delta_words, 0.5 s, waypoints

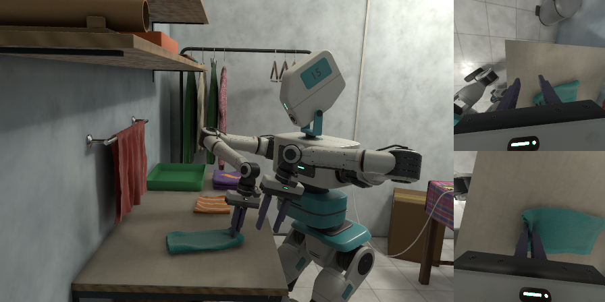R 45 599 1296, -20 98 -6, -94 -21 -27, 8. L 145 474 1083, -26 96 6, -95 -25 -20, 50. Base. Camera 1349, 1 20 98, 100 -3 0

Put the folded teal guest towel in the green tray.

R left 80 up 180 near 22 tipnear 2 tipleft 7 close 3 L right 0 B500500500
